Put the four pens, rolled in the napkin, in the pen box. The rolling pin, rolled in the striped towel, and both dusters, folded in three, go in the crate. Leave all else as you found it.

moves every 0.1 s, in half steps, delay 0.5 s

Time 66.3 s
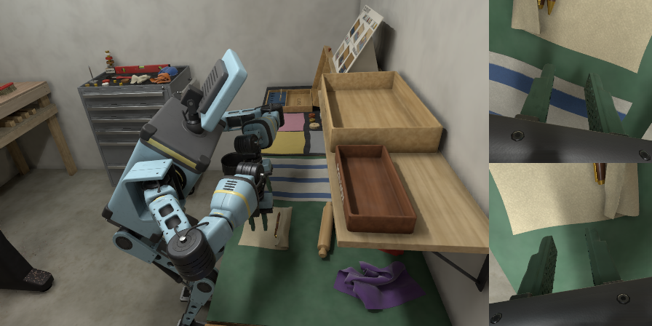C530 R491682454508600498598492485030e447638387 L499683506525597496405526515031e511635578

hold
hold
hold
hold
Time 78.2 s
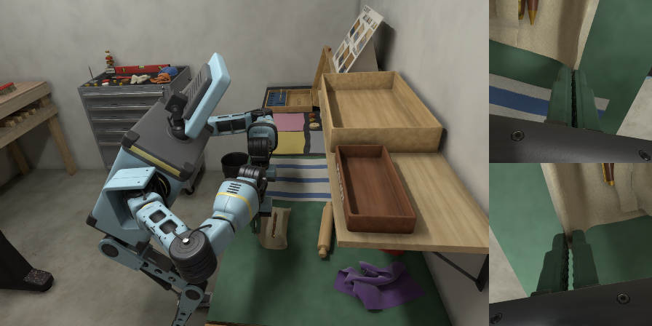C530 R493683457500600500599500484007e454638391 L501684506500600500401499516002e505639581

R537494494502500509500 L536492493502500509500
R535500494501500510500 L535500494502500509500
R532506494501500510500 L533506496501500510500
R530512495501500510500 L530512495501500510500
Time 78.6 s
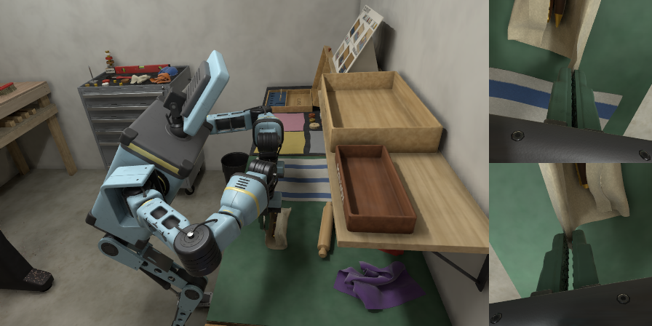C530 R500679456496600500599504485007e458637394 L508681504497600500401497515002e505637579

R530514495502500509500 L529514494502500512500
R527518495502500509500 L526516494503500510500
R525518495501502510500 L525518495503500510500
R520520496500500513500 L523520496502500512500
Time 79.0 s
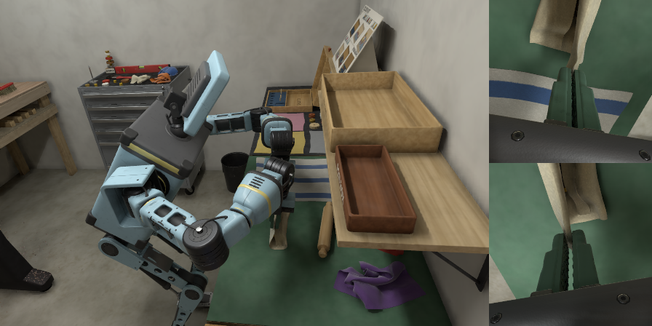C530 R509679454488599502598512485007e463637398 L517680503488599502402488515002e505637576

R519522497502500512500 L520522496500500513500
R519524497503500513500 L517524496500500513500
R516526497503500513500 L516524497503500513500
R513526497502500512500e516502518 L514524498502500512500
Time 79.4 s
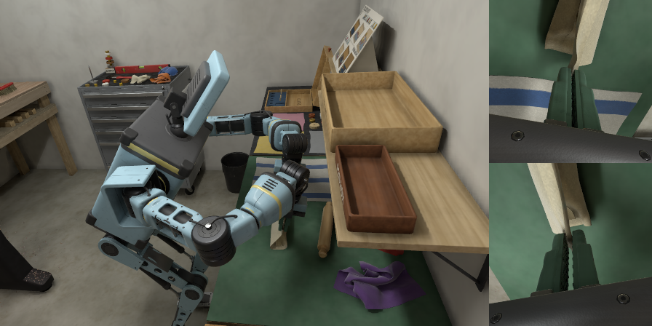C530 R514682453481598503597519485007e467639402 L522683502481598503403481515002e505640570

R512524498501500510500e516496518 L512524498502500509500
R510520499e512496514 L509522498502500506500
R507520499501500504500e510498512 L506520498501500504500
R506520498 L506522500501500504500
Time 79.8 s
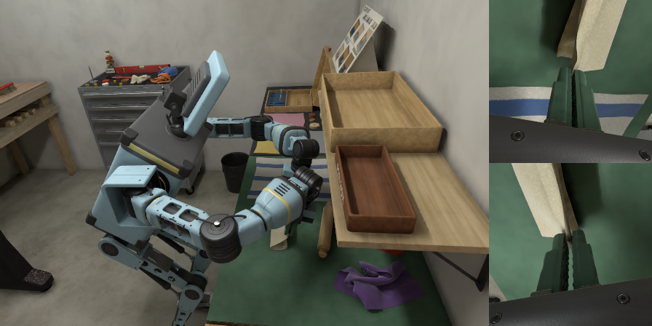C530 R518687453471596505595529485007e471642407 L526688501472596504405471515002e504643564

R504520499500500503500 L506520500
R503516500 L504516499500500503500
R503510500 L503512497
R502506499500500500500
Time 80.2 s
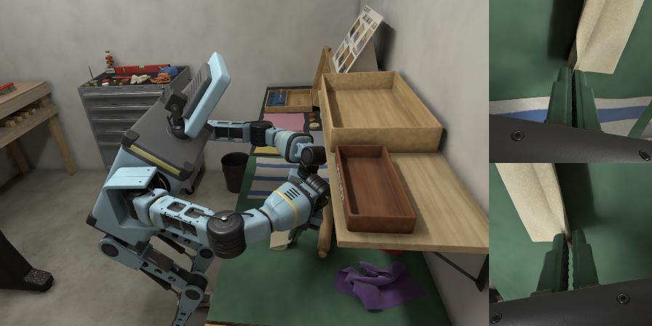C530 R521692452465594505593535485007e473641410 L529693501465594506407465515002e503646560

hold
R500500500
hold
hold
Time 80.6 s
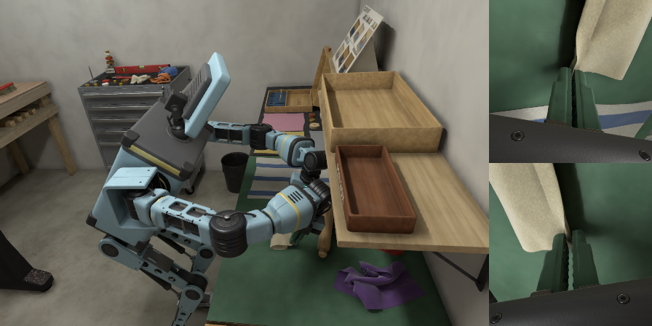C530 R522695452463593505592537486007e474643412 L530697501463593506408463514002e502648558

hold
R500500500501500502514 L500500500500500500514
hold
hold
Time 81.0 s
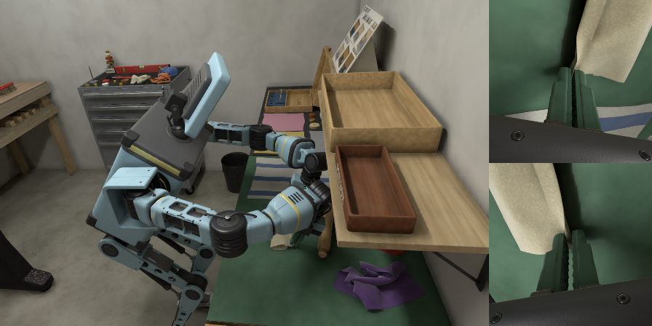C530 R522696452463593505592537486007e474643412 L530697501463593506408463515002e502648558

hold
R502498499 L501498502
R506496498 L506496500
R512492495 L513490500500500500504
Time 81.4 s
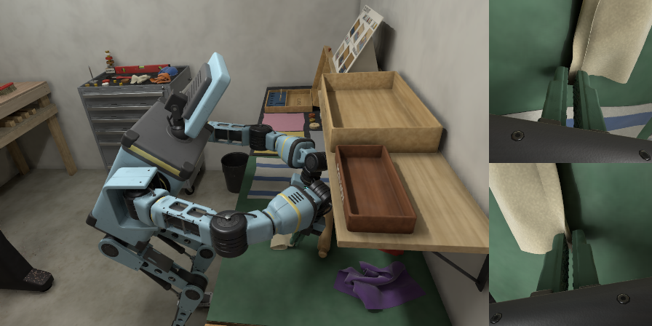C530 R522696452463593506591538486020e474643412 L530697501463593506408463515016e502648558

R516488494499500498503 L517486499
R516484494 L516484500500500500506
R513482494500500500500 L513484502
R506484495500500500510 L508484506
R497484497499500496500 L503486513500500497500
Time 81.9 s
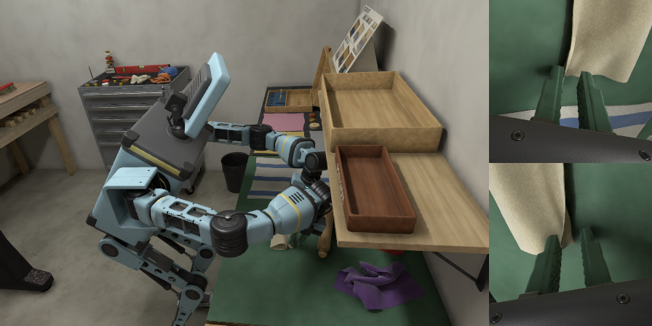C530 R523695452463593506591538486021e475643413 L530697501463593506408463515016e502647556

R490484498498500491509 L497486521500498494504e514488544
R484482500498500486500 L492484531499498493500
R479480503499500483509 L488482539499498490500
R474480501496500480500 L486484546497498487500
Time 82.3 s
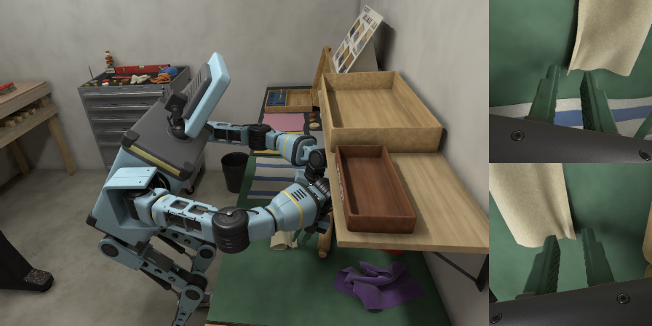C530 R526692451463593506592537486030e476641414 L534693501463593506408463515022e501645554

R473480499496500477509 L483482551498496486505
R472482501496500477500 L481482555497496484500
R473484502497500479510 L480482557497496484500
R474484504497500481500e468484469 L481482558499496483500e496486582
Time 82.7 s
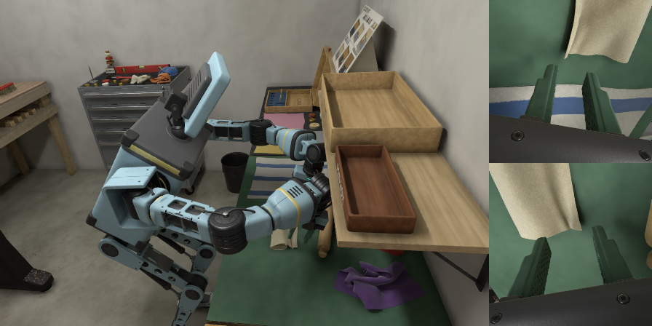C530 R523688450471595505594530485049e471639408 L533690506467594505407467514026e504643566

R476488502497500484509 L481484558499496483504e492484577
R482490500498500486500 L480486557497496484500
R487494500499500490500 L482488552498496486500
L485488547500498487500
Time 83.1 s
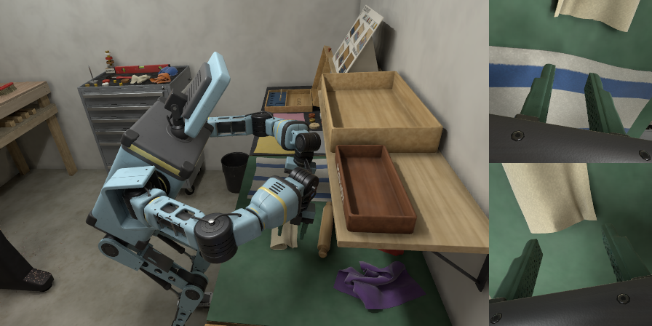C530 R517684450487599502598513485067e464636399 L529686517479598503403479512031e505642586

L487490540499498490505
L488492532498498491500
L491496521
L497498508500500497500
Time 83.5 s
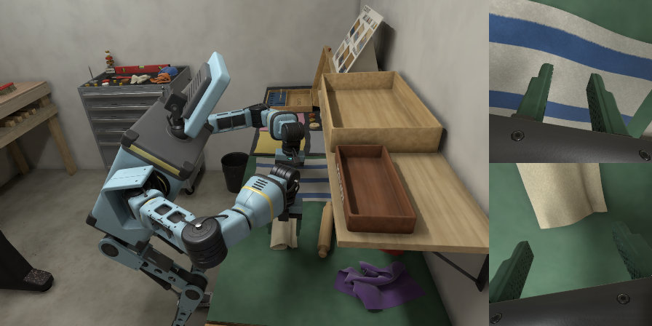C530 R513682451499600500599501484080e459634395 L524683530492600501401492509035e503640602

hold
L500500500
hold
hold
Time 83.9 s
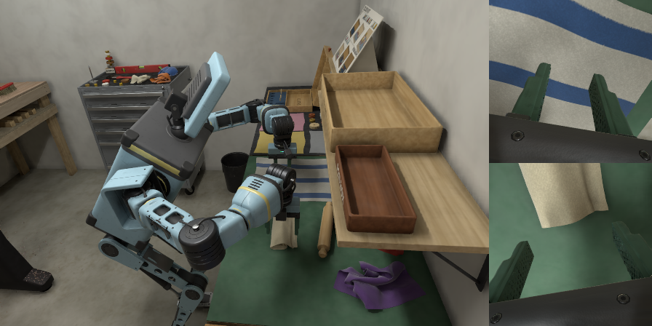C530 R512682451500600500599500484080e459634395 L521681537500600499400500507040e500639610

R503504521
R505508546
R506510563
R507512570500500500503
R507516573
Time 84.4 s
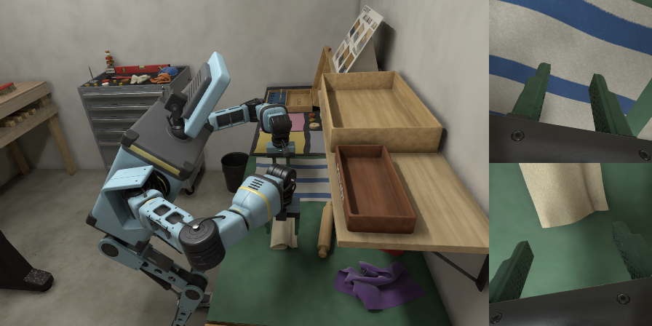C530 R512682451500600500599500484080e459634395 L521681538500600500400500507040e500639610

R507516567500500500503e535500541
R505518556e528498536 Le500498500
R504518539
R502520524
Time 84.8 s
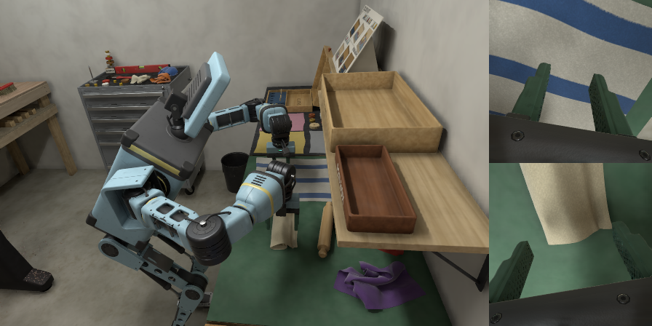C530 R513683461500600500599500484080e466635402 L521681538500600500400500507040e500639610

R500526513
R502528509
R502530509
R501528507
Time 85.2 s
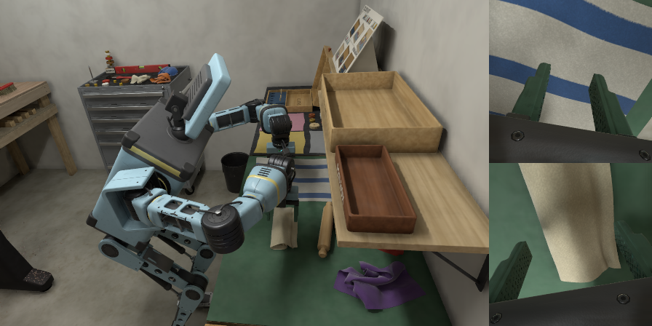C530 R515687474500600500599500485084e473635410 L521681538500600500400500507040e500639610

R500528503
R500524503
R501516502
R501508502
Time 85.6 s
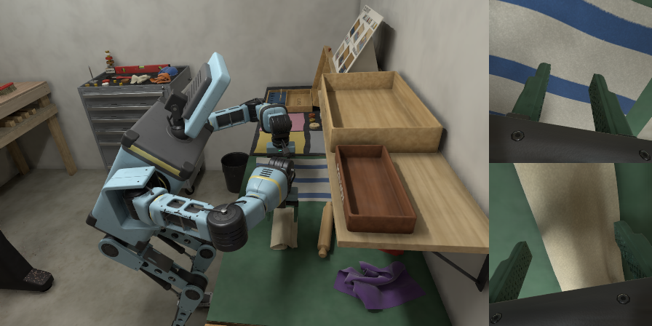C530 R515693477500600500599500485084e474638412 L521681538500600500400500507040e500639610

hold
hold
hold
R497500500500500500496
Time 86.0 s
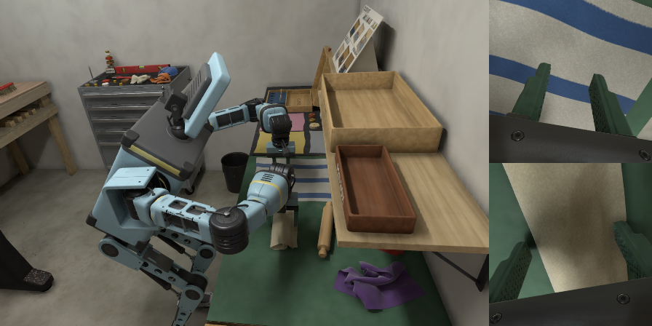C530 R515698478500600500599500485084e475641412 L521681538500600500400500507040e500639610

R496500501
R496500501500500500496
R496500501500500500496
hold
R497500500500500500496
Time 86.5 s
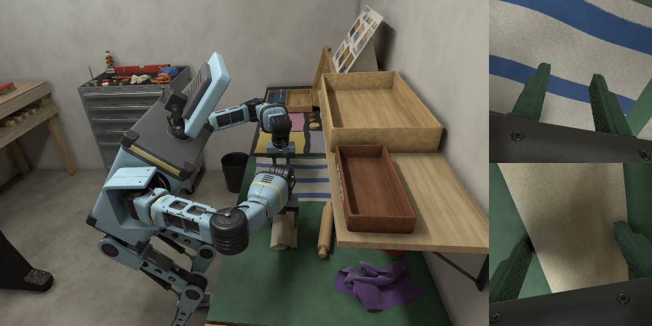C530 R515699478500600500599500485084e474641412 L521681538500600500400500507040e500639610

R497500500
R497500500500500500496
hold
R500500500500500500496
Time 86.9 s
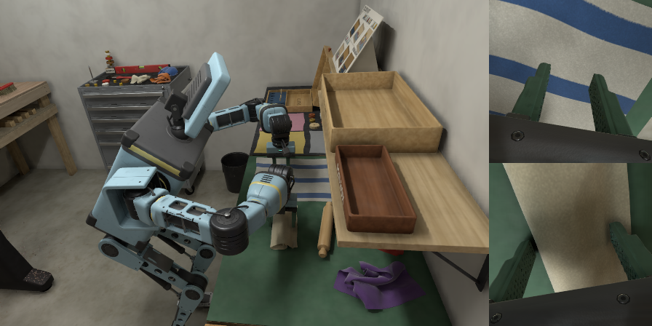C530 R514699478500600500599500485076e474641412 L521681538500600500400500507040e500639610

hold
R500500500500500500496
hold
R500500500500500500496
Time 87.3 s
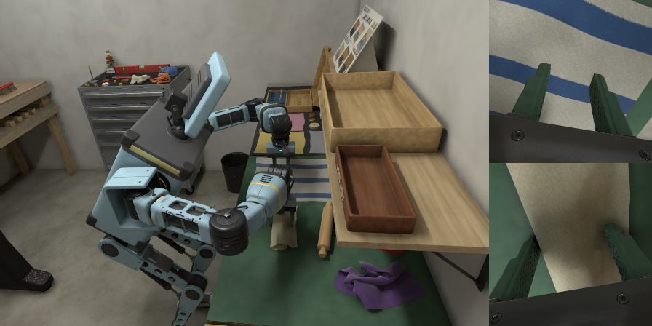C530 R514699478500600500599500485068e474641412 L521681538500600500400500507040e500639610

hold
R500500500500500500496
hold
R500500500500500500497
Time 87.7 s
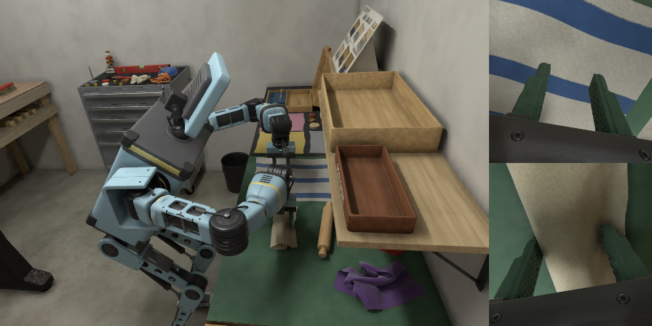C530 R514699478500600500599500485060e474641412 L521681538500600500400500507040e500639610

hold
hold
R500500500500500500496
hold
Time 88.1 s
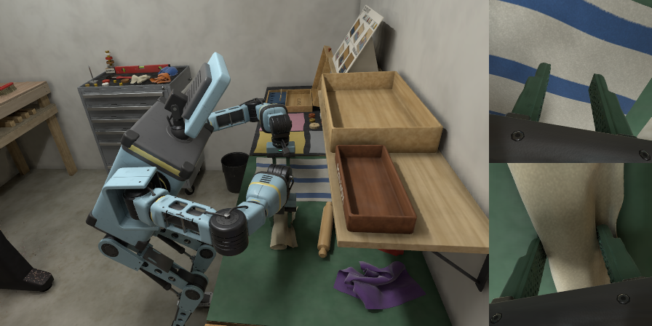C530 R514699478500600500599500485052e474641412 L521681538500600500400500507040e500639610

R500500500500500500496
hold
R500502500500500500496
hold
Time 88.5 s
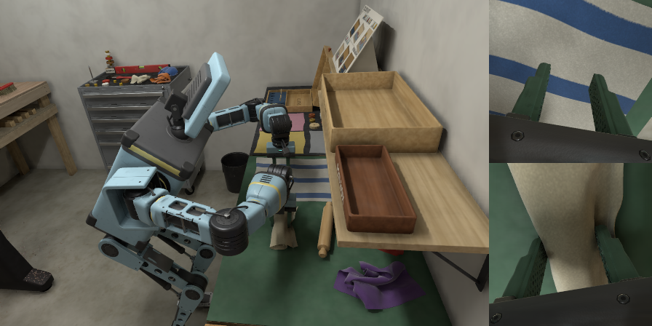C530 R514699478500600500599500485045e474641412 L521681538500600500400500507040e500639610

R500500500500500500496
hold
hold
hold
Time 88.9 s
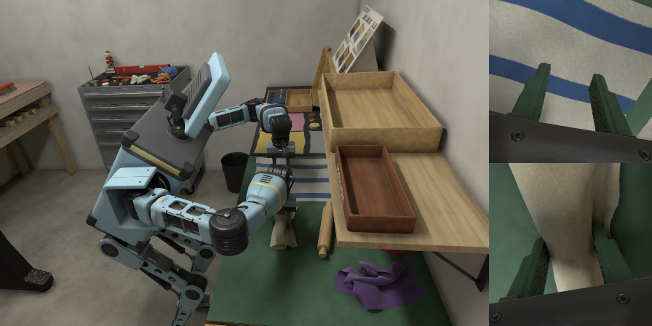C530 R514699478500600500599500485043e474641412 L521681538500600500400500507040e500639610

R503496500
R506492500
R507486499
R504480499
R502474496
R500468494e495480494
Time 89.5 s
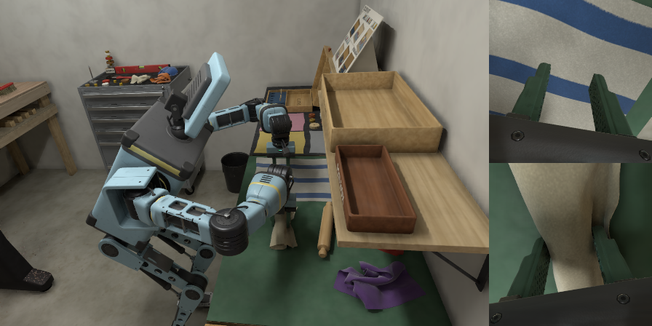C530 R514698478500600500599500485043e474641412 L521681538500600500400500507040e500639610

R499462490500500500496e492476491
R497456487e490476488
R496452483500500500496e489472491
R495462485e492478494
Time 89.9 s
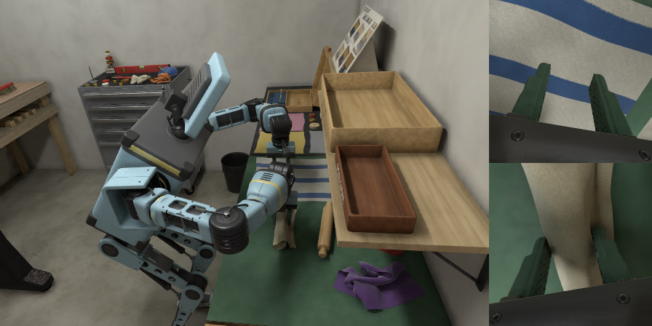C530 R515694478500600500599500485039e474640412 L521681538500600500400500507040e500639610

R499480493500500500496e495494494
Re501500502
R502500499500502500496
R500500500
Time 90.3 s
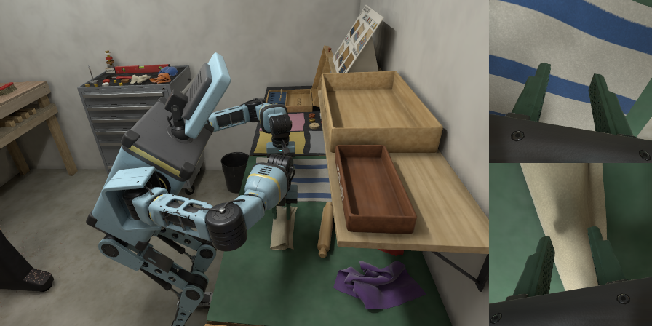C530 R514685475500600500599500485031e472634410 L521681538500600500400500507040e500639610

R500500500500500500496
hold
R500502500500500500496
hold
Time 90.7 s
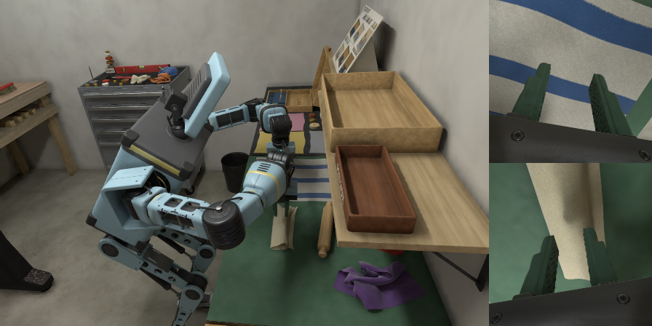C530 R514683474500600500599500484023e472633409 L521681538500600500400500507040e500639610

R500500500500500500496
hold
R500498500500500500497
hold
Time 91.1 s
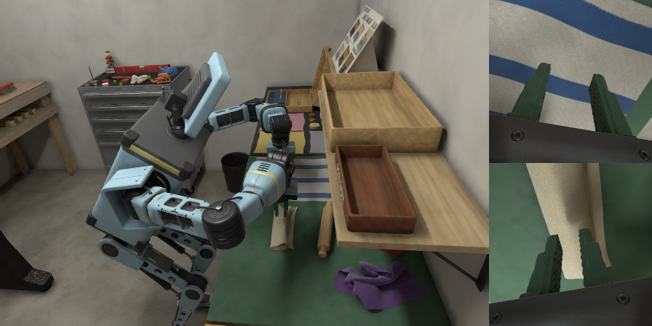C530 R514683474500600500599500484015e472633409 L521681538500600500400500507040e500639610

R500500497500500500507 L500500497500500500497
R501500492 L502504487
R501500486500500500515 L505508475500502500500
R502500477 L507512462500504500500
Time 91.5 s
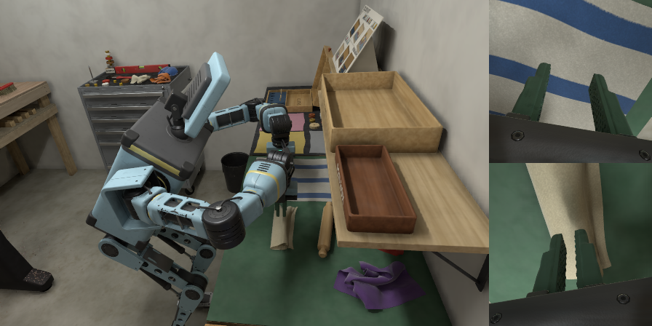C530 R514683474500600500599500484006e472633409 L521681538500600500400500507040e500639610

R502502472 L509514455500504500497
R504504468 L511516448500504500500
R506506466 L513516444500504500500
R507508462 L513516441500504500500
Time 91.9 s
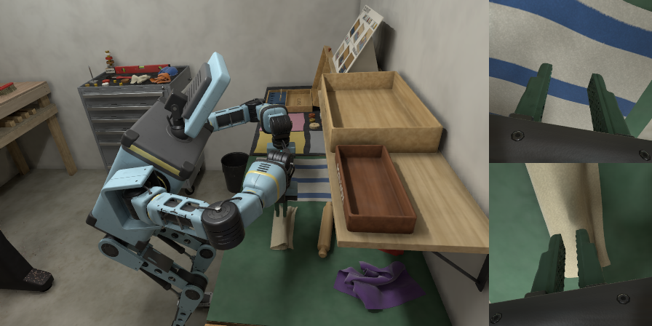C530 R514683473500600500599500484026e471633408 L522681535500600500400500508037e501639608

R508512457 L512516443500504500496
R509514455 L510516444499504498500
R509516455 L511516446499504498500e504500446
R509516458 L511514451e503498451
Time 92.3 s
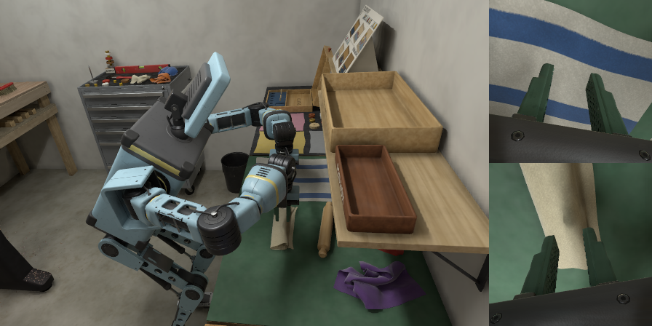C530 R515683466500600500599500484026e468634405 L524685525500600500401500511034e504641598

R507516462e486502486 L509512458500502500496e501500457
R507512471 L507510468500502500500
R506506479 L505506478
L502504490
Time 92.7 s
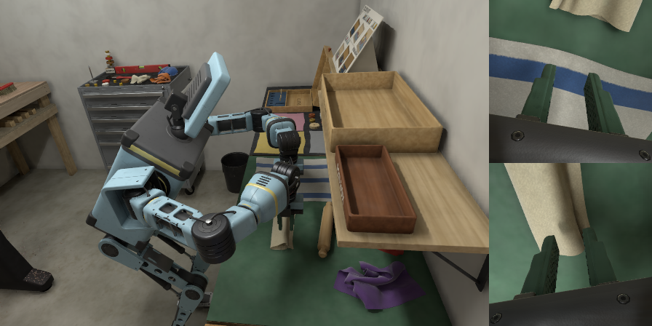C530 R517686457500600500599500484026e465637400 L527688513500600500401500514030e505642586

R500502497 L500502497499502498500
hold
L500500500500500500500
hold
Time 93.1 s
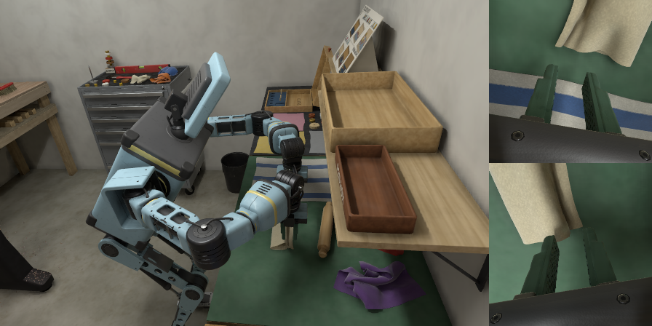C530 R519689450500600500599500484026e462637397 L529690505500600500401500515026e506642578

hold
R504506502500500503500 L500506494501500502500
R507514505501500507497 L501514486501500504500
R511520507502500512500 L502520477501500507500
